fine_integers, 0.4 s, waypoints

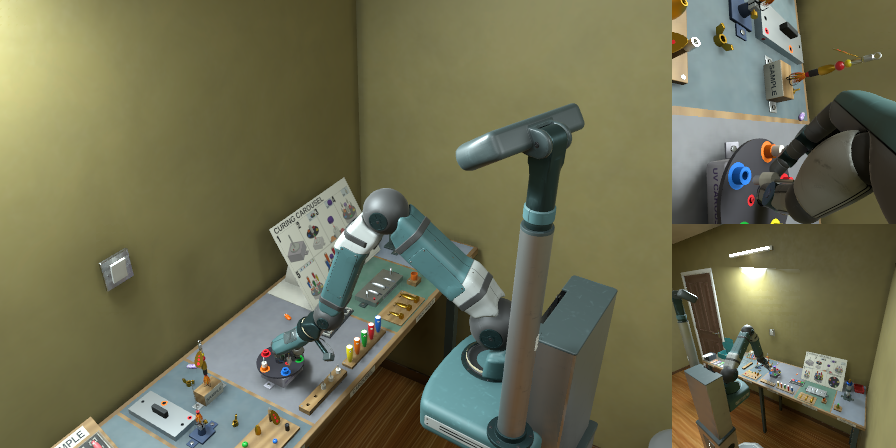R 588 113 113, 29 -31 -91, 74 67 0, 3, tips 15 33 124, 16 58 125, 6 45 65. Base. Camera -366 1064 1317, 54 -67 -51, -79 -61 -4
58774,11268,11252,11009,24972,-2459,329,1508,3295,12387,1589,5757,12543,650,4492,6451,0,0,0

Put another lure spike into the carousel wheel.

60262,11278,9804,11082,24954,-2464,43,1619,3949,12298,1689,5257,12443,646,4502,6442,-16,0,0
